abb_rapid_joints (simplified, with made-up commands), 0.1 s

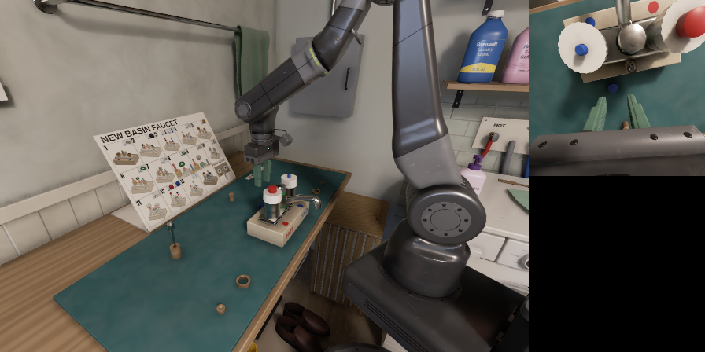R joints -29 29 95 1 56 10, 469 159 118, 0 1 -100, -33 94 1, 32. Torso joints 485. Base. Camera -89 521 441, 76 -50 -42, -55 -83 0
MoveAbsJ [-29.5,28.9,95.4,0.6,55.6,10.0], v10, fine, tool0;
g_MoveTo 31.6;
Set_torso [485.1];
Set_base [0.0,0.0,0.0];

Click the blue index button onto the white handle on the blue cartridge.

MoveAbsJ [-28.4,33.6,96.1,0.2,50.0,11.6], v300, fine, tool0;
